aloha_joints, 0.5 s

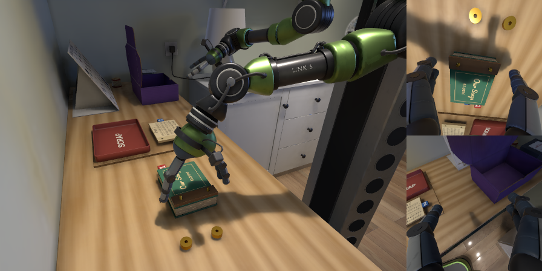R joints 58 -15 95 64 -84 16, 416 -426 170, 78 -21 -59, -25 -97 1, 120, tips 0 -69 146, 12 68 147, -12 68 147. L joints -4 -4 83 -21 -43 -147, 487 219 69, -1 0 -100, 95 32 -1, 126, tips 0 75 145, 12 -74 146, -12 -74 147. Torso joints 831. Base. Camera 543 636 423, -15 -87 -47, -99 16 2
[-0.072, -0.067, 1.444, -0.370, -0.759, -2.557, 1.00, 0.000, 0.075, 0.145, 0.012, -0.074, 0.146, -0.012, -0.074, 0.147, 1.009, -0.266, 1.653, 1.108, -1.471, 0.273, 0.95, 0.000, -0.069, 0.146, 0.012, 0.068, 0.147, -0.012, 0.068, 0.147, 0.831, 0.000, 0.000, 0.000]

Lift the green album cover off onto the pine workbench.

[-0.065, -0.069, 1.446, -0.313, -0.731, -2.654, 1.00, 0.000, 0.075, 0.146, 0.012, -0.074, 0.146, -0.012, -0.074, 0.147, 1.008, -0.267, 1.657, 1.108, -1.471, 0.276, 0.95, 0.000, -0.069, 0.146, 0.012, 0.068, 0.146, -0.012, 0.068, 0.146, 0.830, 0.000, 0.000, 0.000]
